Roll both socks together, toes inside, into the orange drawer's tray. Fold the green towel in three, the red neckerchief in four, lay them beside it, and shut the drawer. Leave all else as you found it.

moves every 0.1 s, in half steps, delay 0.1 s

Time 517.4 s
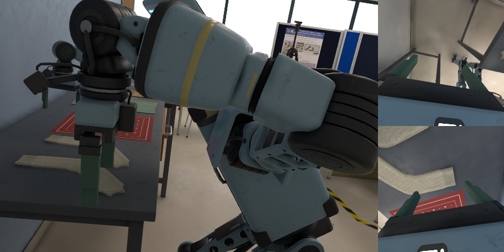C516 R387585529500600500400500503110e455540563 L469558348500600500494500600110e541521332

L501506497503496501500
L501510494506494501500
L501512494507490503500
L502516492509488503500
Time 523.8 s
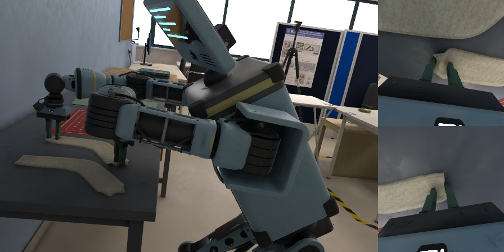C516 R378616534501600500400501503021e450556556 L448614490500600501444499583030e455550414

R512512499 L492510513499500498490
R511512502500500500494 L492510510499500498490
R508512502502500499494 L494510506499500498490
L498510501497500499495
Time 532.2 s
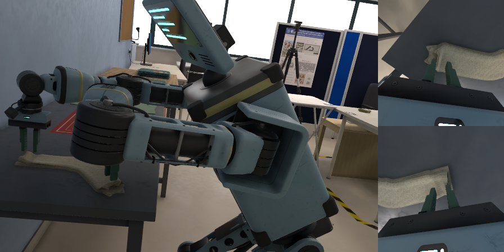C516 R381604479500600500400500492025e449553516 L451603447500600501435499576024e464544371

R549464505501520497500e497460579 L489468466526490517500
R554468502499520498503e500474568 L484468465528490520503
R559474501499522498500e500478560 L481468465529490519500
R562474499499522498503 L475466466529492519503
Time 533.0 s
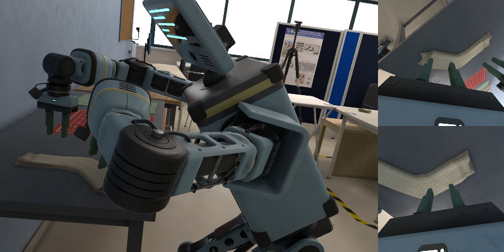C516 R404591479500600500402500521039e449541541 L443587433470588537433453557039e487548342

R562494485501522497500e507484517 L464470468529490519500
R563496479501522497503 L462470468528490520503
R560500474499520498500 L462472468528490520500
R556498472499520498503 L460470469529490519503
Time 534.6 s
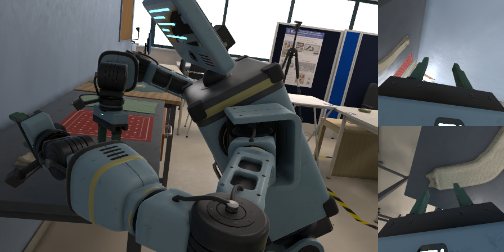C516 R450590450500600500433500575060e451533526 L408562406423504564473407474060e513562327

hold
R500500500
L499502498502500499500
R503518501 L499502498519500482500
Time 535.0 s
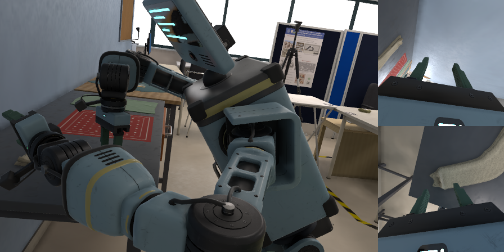C516 R451590448501600500435501576060e451533525 L406561405422500563476407470060e513563327

R505538504e497510502 L500500500545502463500
R506548506 L501500502557500452500e499490498
R506548506 L500502500559500451500
R508550504 L500496500560500453500
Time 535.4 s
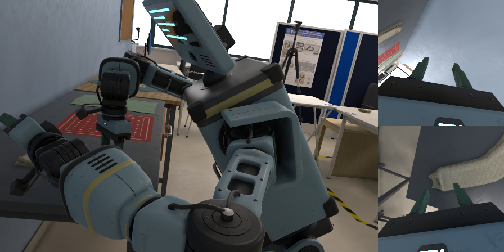C516 R452596449501600500435501576060e450535525 L406562405423500563457427447060e513563328

R507550503500502500500 L500506500559500451500
R504550502 L499500498557500452500
R501550502 L500498500557500452500
R500542500 L500500500538500467500
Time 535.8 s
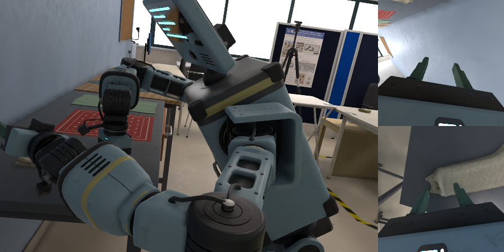C516 R454607449501600500436501577060e449541525 L406561404422500563439477424060e513562327

R500530500 L500498500514500488500
R500524500
R500524500
R500518500
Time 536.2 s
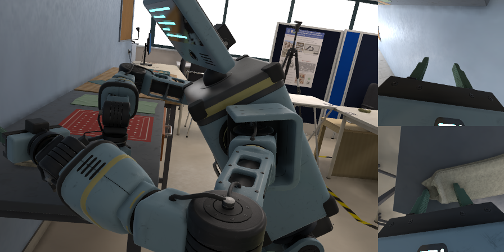C516 R454615449501600500436501577060e448545525 L406561404422500563437500422060e513561327

hold
hold
L497502499
R500518500498500497488
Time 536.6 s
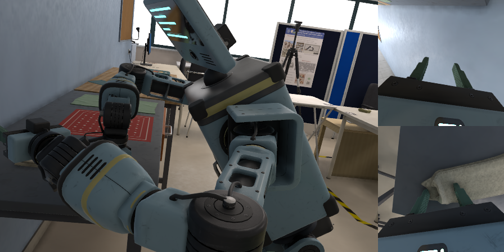C516 R454615449499600501436499577060e448545524 L407561405422500563437499422060e513561327

R498518501
R498516501498500497481
hold
R503516501495498496490
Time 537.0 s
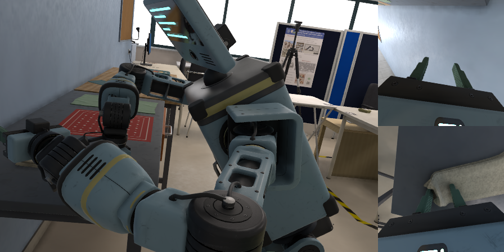C516 R453615450499600502436498577037e448545524 L406561405422500563437499422060e513561327

R501516502495498496490
R501516502498500497490
R501516502499500496490
R503516501498500497491
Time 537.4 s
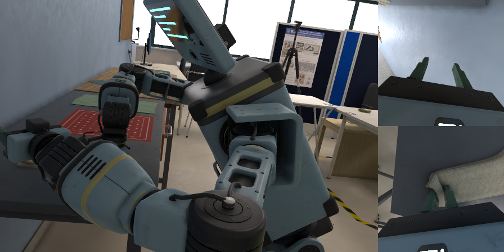C516 R453615450499600501436499577019e448545525 L406561405422500563437499422060e513561327

R503516501498500497491
R503516501498500497495
R502516499501500497495
hold
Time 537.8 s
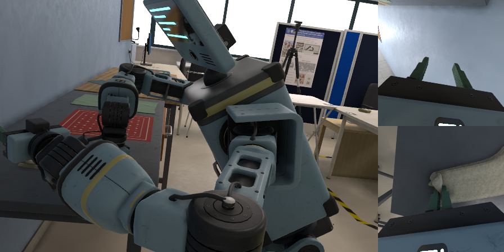C516 R452615451499600500436500577005e448545526 L406561405422500563437499422060e513561327

hold
R503516501
hold
hold
R499486503499484498500e499488506
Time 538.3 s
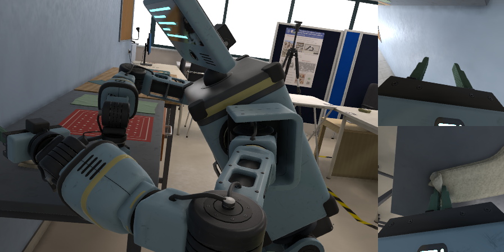C516 R452615451499600500436499577005e448545525 L406561405422500563437499422060e513561327

R495454503499468498500
R487434506499464498490
R483428511500464500500
R476432514501464502500
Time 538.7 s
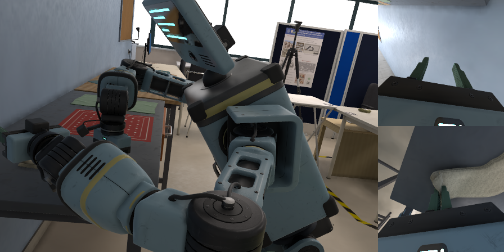C516 R451605452501600500421501561005e449541527 L406561404422500563437499422060e513561327

R471434515501462502500e507468514
R469438518500464500500
R467440520500464500500
R465442519500464500500
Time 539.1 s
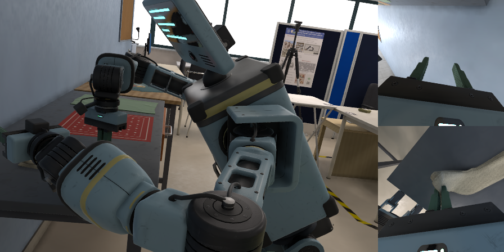C516 R444590455500600500407501537005e450535531 L406561404422500563437499422060e513561327

R463442520501464502500
R461444521501464502500
R460446522500464500500 L503500505
R461450521500466500500 L521500524500508500500
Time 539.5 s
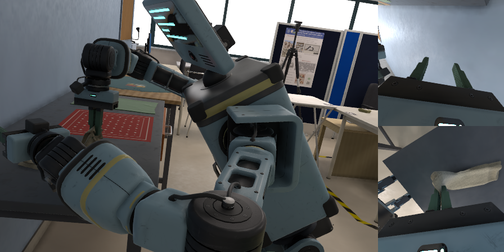C516 R436578460500600500401500511005e451532534 L406561405422500563437499422060e513561327

R465454519501468502500e508480504 L541498547500516500500
R466456518501470502500 L550502556500518500500
R466458518501472502500 L549498559501520502500
R465458519501470502500 L550500560500520500500
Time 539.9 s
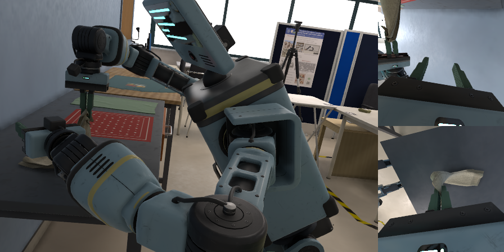C516 R428568464501600500401501487005e452529535 L415561414430500571429499430060e513563327

R465458519500470500500 L549500559500520500500
R465456519500470500500 L549498559500520500500
R468458517501472502500 L546500561502518499500
R481476511501484502500 L525498565500516500500
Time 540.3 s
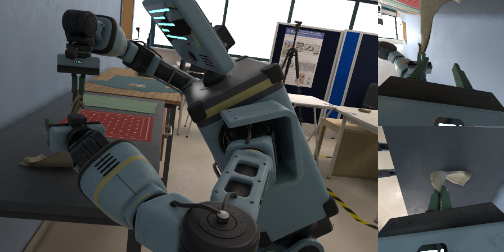C516 R420558468501600500406501465005e453527533 L425561428441500581419499441060e512566328

R493492504 L502500571500512500500
L489500573500510500500
L487500571500510500500
L486502569499512498500
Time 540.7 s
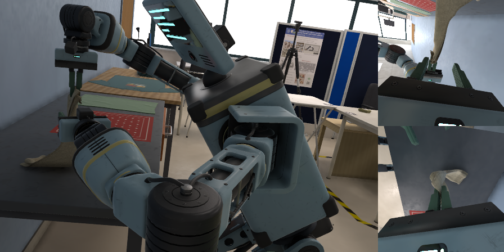C516 R418556469500600501408501461005e453525532 L426561443449499586414499449060e500561332

L484500569500510500500
L482500570500510500500
R500500500498498501500 L481500568500510500500
L478500568500510500500
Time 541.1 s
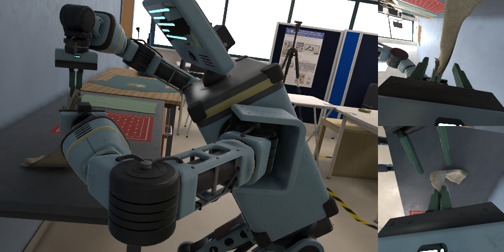C516 R419556469500600501408500461005e453525532 L422561459456500590410499456060e486559342

L479500562500508500500
L487500538500504500500
L496500512500502500500
hold
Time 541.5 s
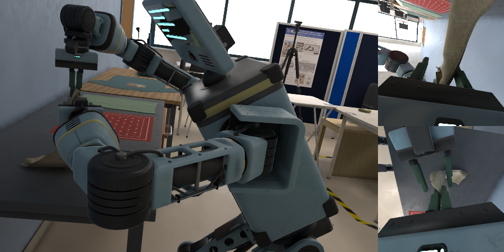C516 R418556469500600500408500461005e453525533 L418561470461500592408499461060e476560351

hold
hold
hold
hold
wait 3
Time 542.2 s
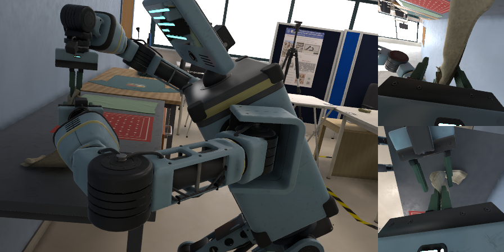C516 R419556469500600500408500461005e453525533 L419561469461500592408499461060e476561351

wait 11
L500500500500500500460
L500500500500500500460
L500500500500500500460
L500500500500500500460
L500500500500500500470
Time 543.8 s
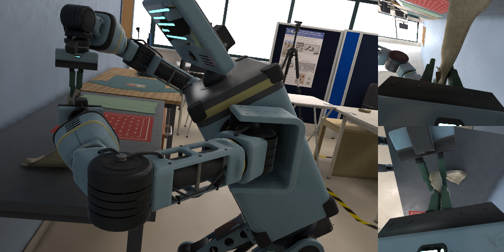C516 R419556469500600500408500461005e453525533 L418561469461500592408499461023e476561351

hold
R497500499500500500500
hold
hold
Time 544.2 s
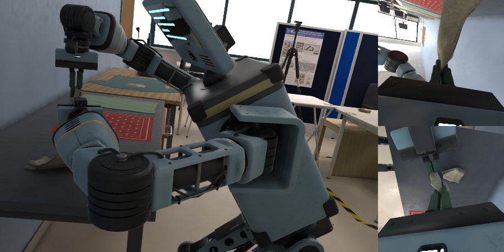C516 R419556469501600500408501461005e453525532 L418561469461500592408500461005e476561351

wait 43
R498500501501500502537
R498498501
R497496499
R498492504498500501500
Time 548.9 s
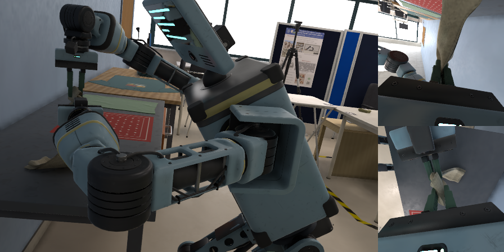C516 R419556469500600501408501461024e453525532 L418561469461500592408499461004e476561351

R491466523
R481440547e514468514
R470448571e513474530
R465472581500504500500e506490542 L500500500497500507500
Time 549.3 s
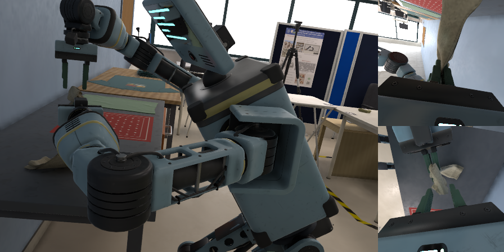C516 R416549474500600500408500461042e455522534 L418561469461500592408499461004e476561351

R477494566500516500500 L498500501483500540500
R493504543498530501500 L498500501469500576500
R500510532497536502500 L502500499463500592500
R500510532497536502500 L502500499460500599500
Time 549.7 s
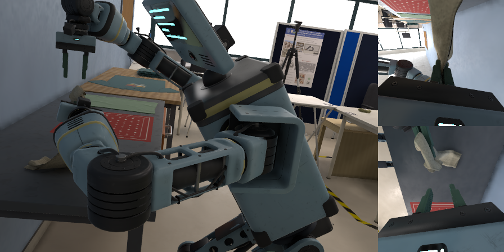C516 R412546488500600499404500472042e456521543 L418561469461500592413468463004e476561351

R500510532498536501500 L500498500460500599500
R501510531497538499500 L500498500461500596500e501522502
R501510531496538501500 L500498500461498596500e502542506
R500510532497538502500 L500500500460498599500e502560511
